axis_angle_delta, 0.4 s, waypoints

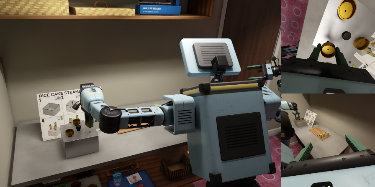R 278 -347 1236, 59 77 -25, 80 -50 34, 110. L 325 661 972, -1 0 -100, 93 36 -1, 45. Base. Camera -856 716 1642, 88 -27 -38, -28 -96 4

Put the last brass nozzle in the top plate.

right position: 0.0 0.0 0.0
left position: -0.1 0.0 -3.2; gripper: 3.5
base: 0.0 0.0 0.0
